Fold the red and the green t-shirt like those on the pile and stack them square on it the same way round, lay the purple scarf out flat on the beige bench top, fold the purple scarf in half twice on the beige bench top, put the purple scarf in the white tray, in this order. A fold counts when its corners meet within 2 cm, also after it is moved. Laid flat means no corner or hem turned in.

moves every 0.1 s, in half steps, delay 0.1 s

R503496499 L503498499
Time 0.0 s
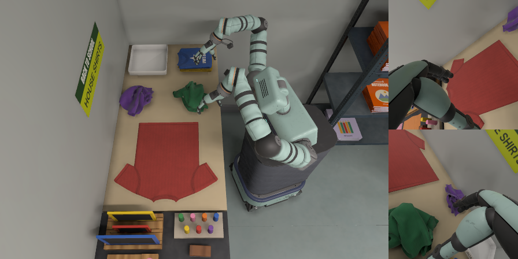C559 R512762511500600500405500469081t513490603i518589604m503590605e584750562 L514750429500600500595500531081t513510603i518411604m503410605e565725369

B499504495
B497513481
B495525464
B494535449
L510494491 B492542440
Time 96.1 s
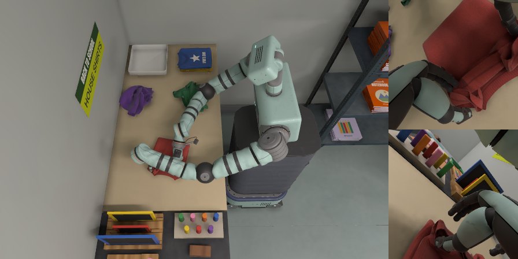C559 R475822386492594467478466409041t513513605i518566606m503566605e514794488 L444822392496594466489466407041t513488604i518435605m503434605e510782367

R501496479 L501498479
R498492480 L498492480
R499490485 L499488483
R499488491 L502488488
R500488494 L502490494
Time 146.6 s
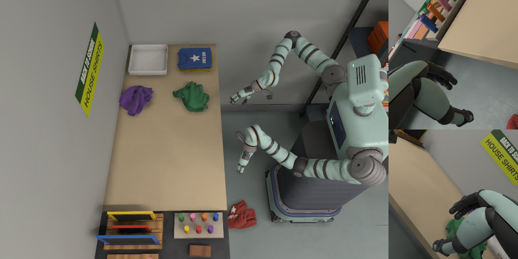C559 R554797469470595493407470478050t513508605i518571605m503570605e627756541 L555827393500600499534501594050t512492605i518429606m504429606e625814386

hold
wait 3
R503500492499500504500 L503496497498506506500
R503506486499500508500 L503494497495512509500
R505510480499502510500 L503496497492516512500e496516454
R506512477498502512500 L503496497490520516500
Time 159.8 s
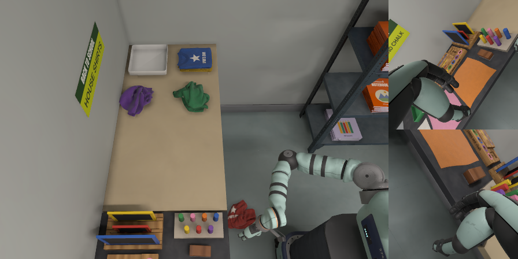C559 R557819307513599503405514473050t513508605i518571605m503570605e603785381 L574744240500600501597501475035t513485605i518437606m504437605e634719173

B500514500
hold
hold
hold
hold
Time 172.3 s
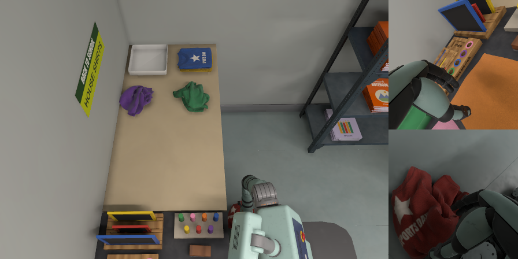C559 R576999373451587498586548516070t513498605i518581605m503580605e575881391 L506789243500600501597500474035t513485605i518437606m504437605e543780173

R498542499
R501542498501500498500
R506534502
R497520503502500501500
R489506501
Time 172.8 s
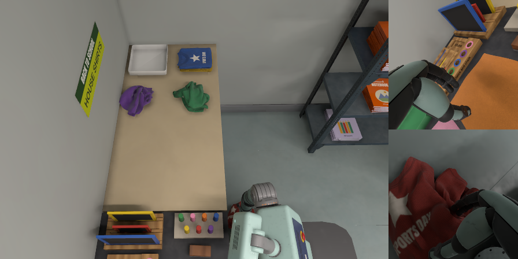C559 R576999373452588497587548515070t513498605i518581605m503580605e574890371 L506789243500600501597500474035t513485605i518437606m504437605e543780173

hold
hold
hold
hold
R497496501
R492496499
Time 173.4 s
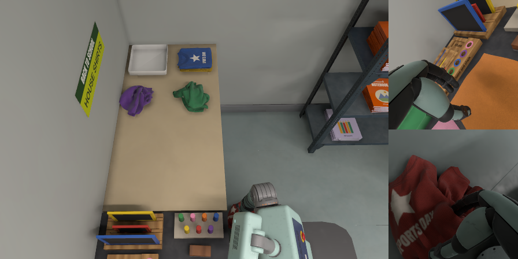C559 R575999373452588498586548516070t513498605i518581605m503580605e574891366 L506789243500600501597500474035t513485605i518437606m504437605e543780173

R487496500
R485496499
R487496500
R492496499
hold
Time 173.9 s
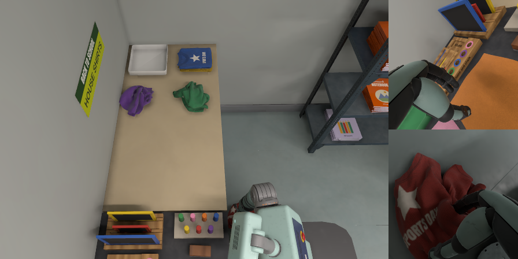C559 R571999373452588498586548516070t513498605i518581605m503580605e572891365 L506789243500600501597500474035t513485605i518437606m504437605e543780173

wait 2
Rt500504500i500496500m500495500
hold
Rt500504500i500496500m500495500
Rt500504500i500496500m500495500
Rt500504500i500496500m500495500
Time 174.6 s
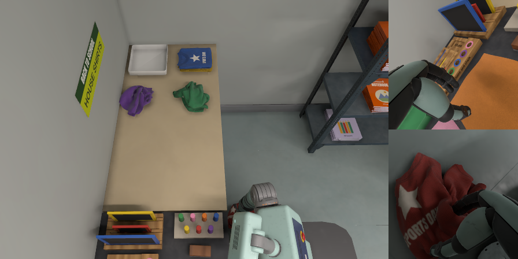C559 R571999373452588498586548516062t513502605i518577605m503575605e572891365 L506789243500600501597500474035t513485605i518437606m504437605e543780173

Rt500504500i500496500m500495500
Rt500504500i500495500m500495500
Rt500504500i500495500m500495500
Rt500504500i500495500m500495500
Rt500504500i500495500m500495500
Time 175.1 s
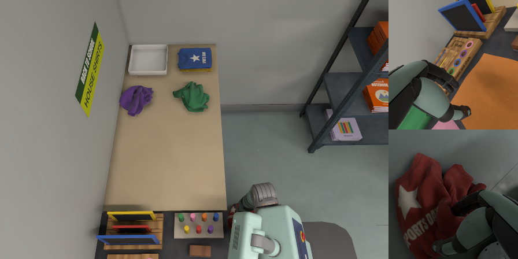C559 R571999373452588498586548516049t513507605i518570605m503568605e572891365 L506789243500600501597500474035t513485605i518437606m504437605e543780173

Rt500504500i500495500m500495500
Rt500504500i500495500m500495500
Rt500504500i500495500m500495500
Rt500504500i500495500m500495500
Rt500504500i500494500m500495500
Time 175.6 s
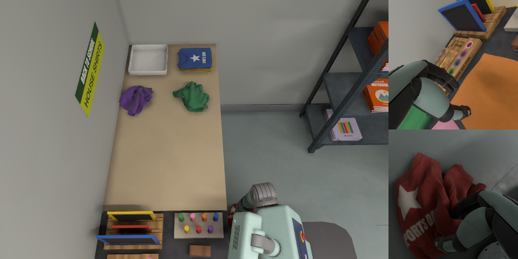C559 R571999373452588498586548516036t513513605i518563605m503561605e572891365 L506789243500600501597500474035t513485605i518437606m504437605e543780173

Rt500505500i500494500m500495500
Rt500505500i500494500m500495500
Rt500505500i500494500m500494500
Rt500505500i500494500m500494500
Rt500505500i500494500m500494500
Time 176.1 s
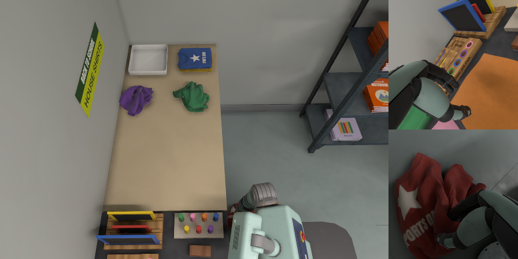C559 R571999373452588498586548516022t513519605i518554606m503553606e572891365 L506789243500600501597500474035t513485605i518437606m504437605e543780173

Rt500506500i500494500m500494500
Rt500506500i500494500m500494500
Rt500506500i500494500m500494500
Rt500506500i500493500m500494500
Rt499506500i500493499m500494500
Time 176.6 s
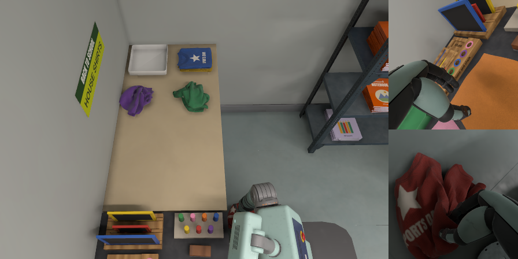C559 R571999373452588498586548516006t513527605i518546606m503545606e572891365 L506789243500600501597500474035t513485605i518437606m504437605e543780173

Rt499506500i500493498m500494499
Rt500507499m500495499
Rt500509498i499494498m500496498
Rt501518494i498489495m501493496
Rt502526490i497484493m501490495
Rt503527488i497483491m501489494
hold
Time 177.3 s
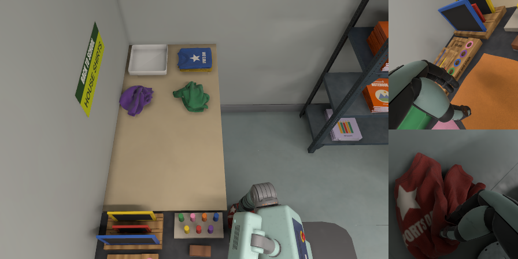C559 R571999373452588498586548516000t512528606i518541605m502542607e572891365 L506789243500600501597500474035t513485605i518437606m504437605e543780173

Rt503528489m502489494
hold
hold
Ri496483492
hold
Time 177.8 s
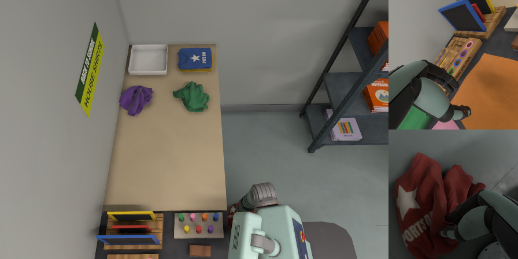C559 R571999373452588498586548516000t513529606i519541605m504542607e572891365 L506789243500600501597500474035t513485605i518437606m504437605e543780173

hold
hold
Rt503528488
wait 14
R502484501
R505468504e473478586
R501450504501500503500
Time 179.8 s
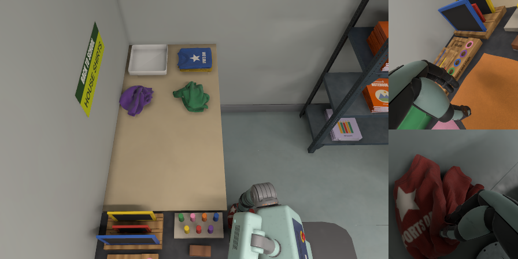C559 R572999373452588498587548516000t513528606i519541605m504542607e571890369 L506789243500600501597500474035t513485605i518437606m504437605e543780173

R502438505
R501434504
R502434507498500499500
R504434508496500499500
R506434506
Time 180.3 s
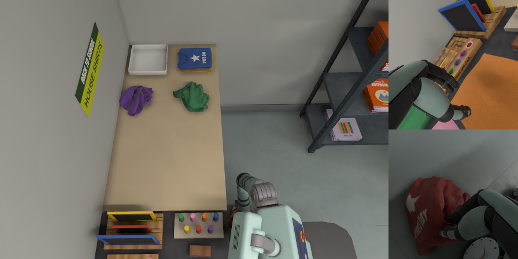C559 R572994375452587499586548516000t513528606i519541605m504542607e567879394 L506789243500600501597500474035t513485605i518437606m504437605e543780173

R506434506497500497500
R504436506
R504436506497500497500
R507436504497500497500
R507436504498500495500
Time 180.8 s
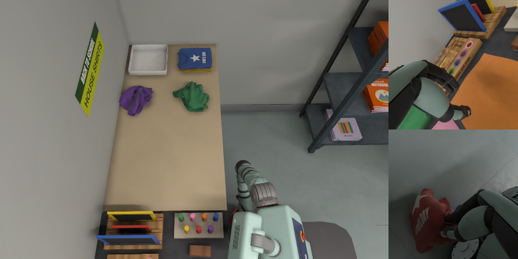C559 R572977376453588497587547515000t513529606i519541605m504542607e566867408 L506789243500600501597500474035t513485605i518437606m504437605e543780173

R506436506
R506436506499500497500
R506436506497500497500
R506436506
R504436506499500497500
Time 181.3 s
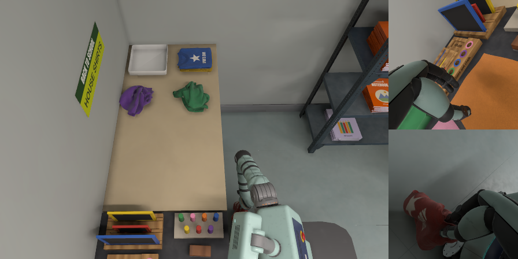C559 R574957378456590495589544514000t513529606i519541605m504542607e564851419 L506789243500600501597500474035t513485605i518437606m504437605e543780173

R503448503499500497500
R503462503499500497500
R501478503
hold
hold
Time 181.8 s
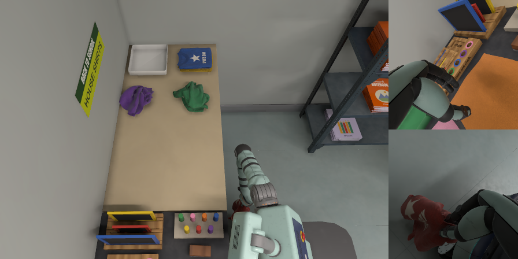C559 R574949379458590494589543514000t513529606i519541605m504542607e563845422 L506789243500600501597500474035t513485605i518437606m504437605e543780173

R503498499
hold
hold
hold
hold
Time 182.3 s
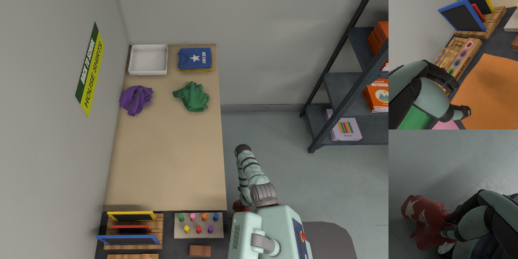C559 R574949379458590494589543513000t513529606i519541605m504542607e564845422 L506789243500600501597500474035t513485605i518437606m504437605e543780173

hold
hold
hold
hold
hold
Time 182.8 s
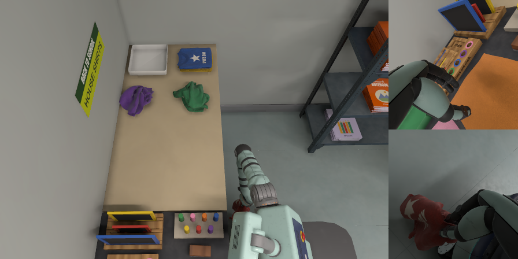C559 R574949379458590494589543513000t513529606i519541605m504542607e564845422 L506789243500600501597500474035t513485605i518437606m504437605e543780173

hold
hold
hold
hold
hold
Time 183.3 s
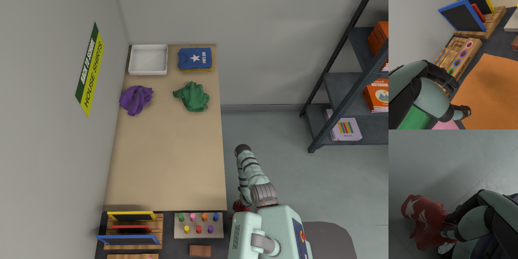C559 R574949379458590494589543513000t513529606i519541605m504542607e564845422 L506789243500600501597500474035t513485605i518437606m504437605e543780173

hold
hold
hold
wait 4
R500492500 L504492499
R498484499e504486499 L504482499e504486501
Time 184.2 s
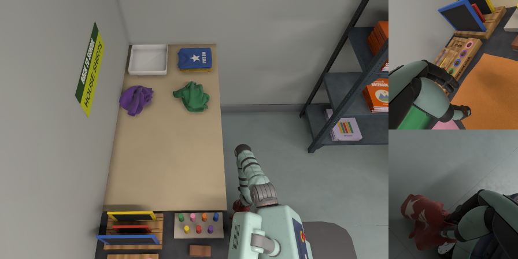C559 R574949379458590494589543513000t513529606i519541605m504542607e564845422 L506789243500600501597500474035t513485605i518437606m504437605e543780173

R498476499499500502500e508476496 L506472500499500502500e511474499
R500470500e508468494 L508464501e515462499
R500464500e509462492 L506460500e517456499
R500456500e508454494 L503454499e519450500
R500448500e508448496 L503448499e516450501
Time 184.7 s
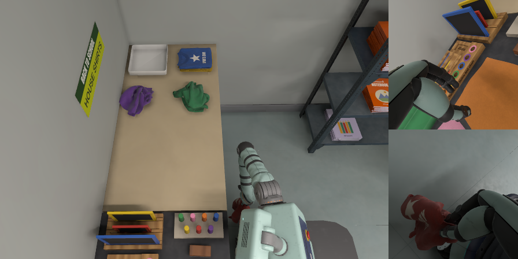C559 R573941379457590494589544513000t513529606i519541605m504542607e566837421 L507780244499600500597501474035t513485605i518437606m504437605e547772173

R500448500502500501500e508450496 L503450499e514452503
R500456500e506454494 L503456499501500503500e515454501
R502460501500500500500e507456492 L503460499e517452499
R502456501e506452494 L504456501e516448501
R503458499e505454491 L504458501e514450503
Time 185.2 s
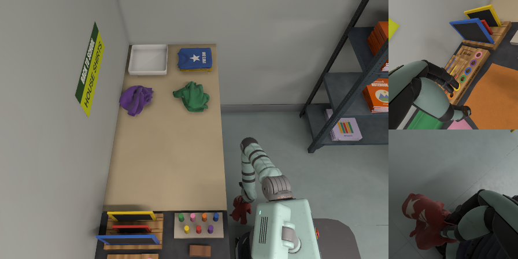C559 R573928379456590494589544514000t513529606i519541605m504542607e569823420 L507768243498600501597502474035t513485605i518437606m504437605e552757173

R501456498e505454491 L501456498e514450503
R500456500e507454492 L501456498e514450503
R503456499e504454493 L503458499e511452504
R502458501e504456493 L502458501e511454504
R500460500e504458493 L500460500e509456503
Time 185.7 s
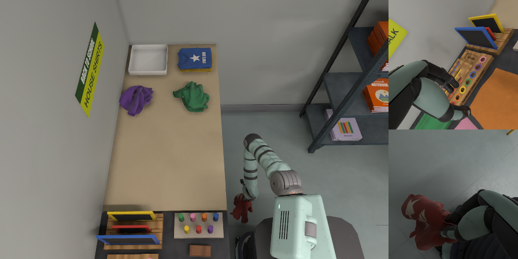C559 R573917379456590494589544514000t513529606i519541605m504542607e571810418 L507756243498600501597502474035t513485605i518437606m504437605e557743174

R501462498e503458491 L501462498e509458503
R503458499e503454491 L503458499e509454503
R502454501e504452493 L503454499500500500500e509450505
R502456501e504454493 L503458499e509454505
R503456499e504456493 L500460500e507456504
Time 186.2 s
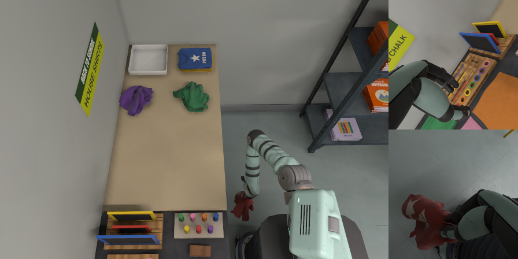C559 R573906379456590494589544513000t513529606i519541605m504542607e573798416 L507745243499600501597502474035t513485605i518437606m504437605e560730174

R503456499e504454493 L500456500e507454504
R502456501e503454492 L500456500e509454505
R502456501e502454494 L503458499e507456504
R503458499e502456494 L503458499500500500500e507458504
R503458499e503458492 L500460500e505458504
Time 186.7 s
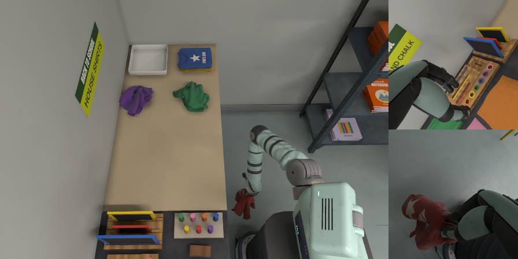C559 R573894379456590494589544513000t513529606i519541605m504542607e574785415 L507733243499600501597501474035t513485605i518437606m504437605e563717175

R503456499501500498500e503456492 L500460500e505458504
R502458501e501456492 L501458498e505458504
R502458501e500456494 L503458499500500500500e505458504
R502458501e502456494 L502460501e505458504
R503456499e500456494 L500458500e504458506
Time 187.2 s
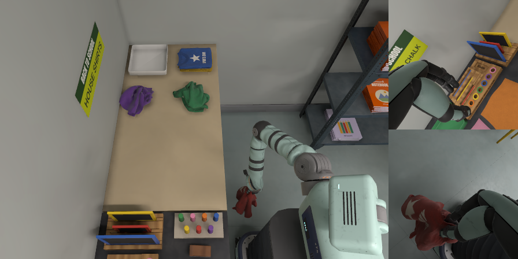C559 R574883379457590494589543514000t513529606i519541605m504542607e575773413 L506723243499600501597501474035t513485605i518437606m504437605e565705176

R503460499e500458494 L501460498500500500500e505460504
R503466499e499464491 L501468498e503464503
R504474499e499470489 L500476500e504470501
R504482499501500498500e498480493 L500484500e502480501
R503490499e497490497 L501492498
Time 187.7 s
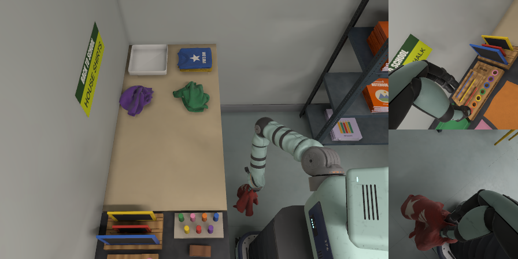C559 R574875379457590494589543514000t513529606i519541605m504542607e575763411 L506715244499600501597501474035t513485605i518437606m504437605e566695177

Re496496499
L502494501500500500500
hold
L504494499
hold
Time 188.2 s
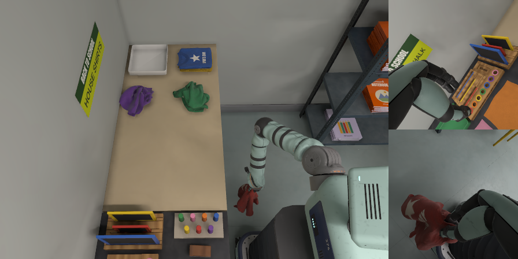C559 R574874379458591495590542514000t513529606i519541605m504542607e575762410 L505715244500600500597500474035t513485605i518437606m504437605e566694177

hold
hold
hold
hold
hold
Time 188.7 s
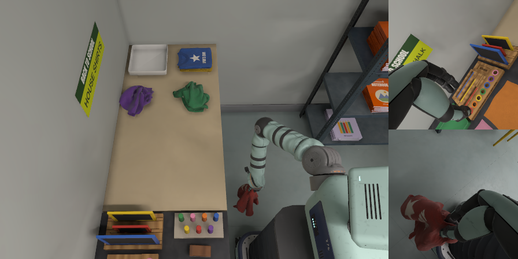C559 R574874379458591495589543514000t513529606i519541605m504542607e575762410 L506714243500600500597500474035t513485605i518437606m504437605e566694177

hold
hold
B500498500
B500492500
B499484500
B499476500
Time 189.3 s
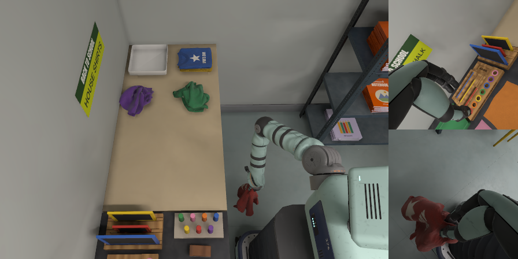C559 R574874381458591495589542514000t513529606i519541605m504542607e575762412 L506715244500600501597501474035t513485605i518437606m504437605e566694179

B499467500
B498460500
B497453500
B497447500
B498442501
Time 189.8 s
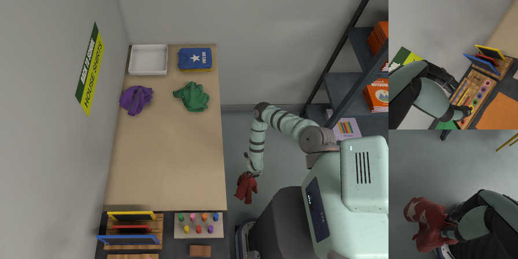C559 R575874402458591495589542514000t513529606i519541605m504542607e576761431 L507714267500600501597500474035t513485605i518437606m504437605e567694198

B498438501
B497435500
B496433500
B497432500
B497432500
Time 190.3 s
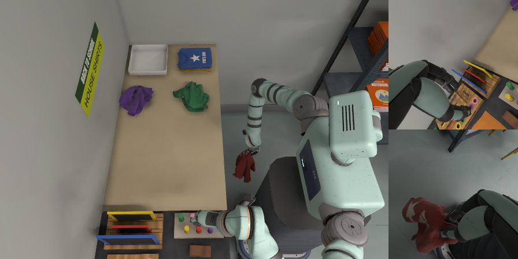C559 R576874438458591495589543514000t513529606i519541605m504542607e577761466 L508714302500600501597500475035t513485605i518437606m504437605e569694233

B497432500
B497434500
B497437500
B497441501
B498447501
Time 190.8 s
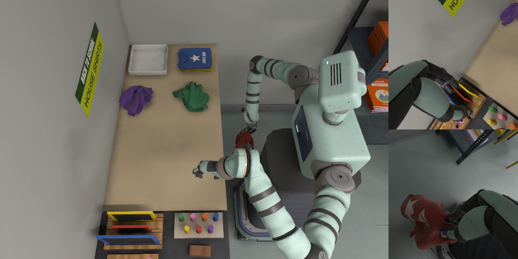C559 R578874475458590494589543514000t513529606i519541605m504542607e579761503 L510714340500600500597500475035t513485605i518437606m504437605e570694270

B498453500
R501494496500500500500 B498459500
B498466500
B499474500
B499483500
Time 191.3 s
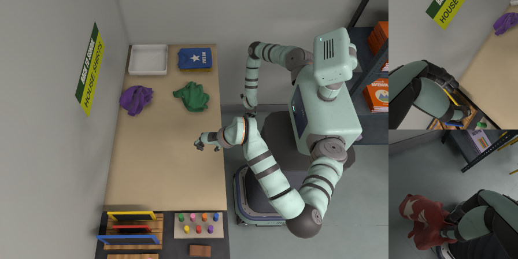C559 R579874498458590494589543514000t513529606i519541605m504542607e579761528 L511714363500600500597500475035t513485605i518437606m504437605e572694294

B500491500
hold
hold
hold
R502498501
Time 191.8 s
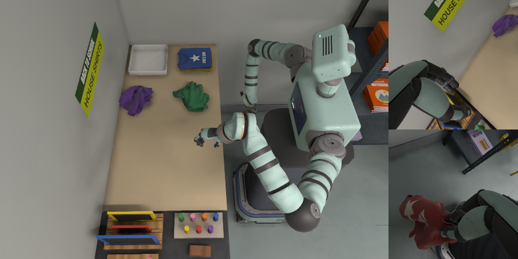C559 R579874501458591494589543514000t513529606i519541605m504542607e579761533 L511714365500600501597500475035t513485605i518437606m504437605e572694299

hold
hold
hold
hold
hold
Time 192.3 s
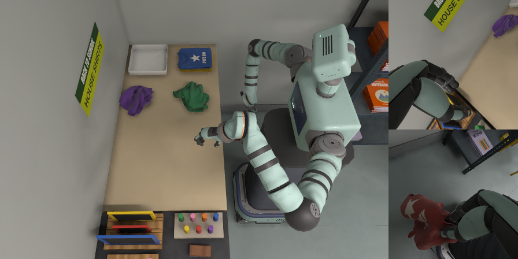C559 R579874501458590494589543514000t513529606i519541605m504542607e580761532 L511714366500600500597500475035t513485605i518437606m504437605e572694299

hold
hold
hold
hold
hold
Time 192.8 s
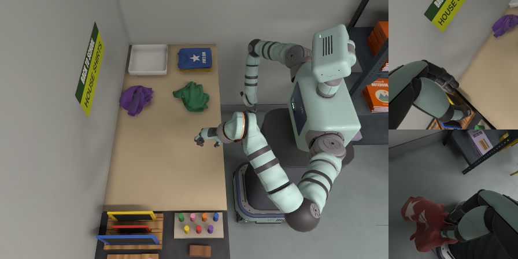C559 R579874501458590494589543514000t513529606i519541605m504542607e579761532 L511714365500600500597500475035t513485605i518437606m504437605e572694299

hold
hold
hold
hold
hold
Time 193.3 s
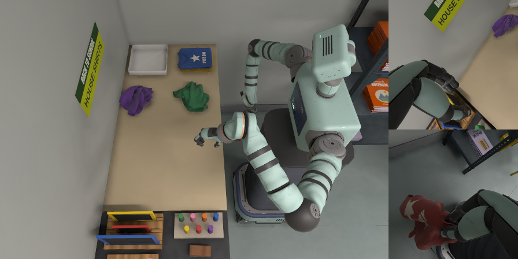C559 R579874501458590494589543514000t513529606i519541605m504542607e579761532 L511714365500600500597500475035t513485605i518437606m504437605e572694299

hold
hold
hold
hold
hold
